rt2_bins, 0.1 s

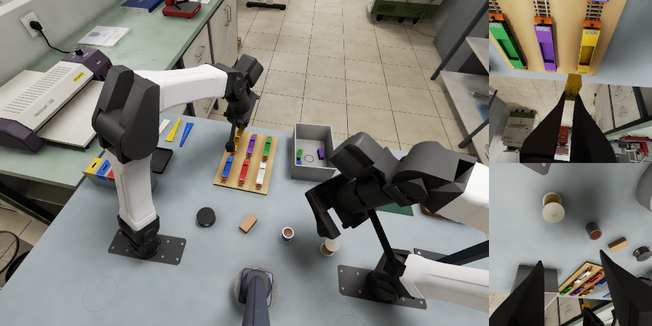R 139 -155 134, 19 29 -94, -65 76 10, 75. L 456 112 89, 52 -7 -85, 20 98 4, 14. Camera -87 12 636, 59 10 -80, 16 -99 0

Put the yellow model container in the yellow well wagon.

0 128 128 128 128 128 128 0 127 132 122 126 130 137 219
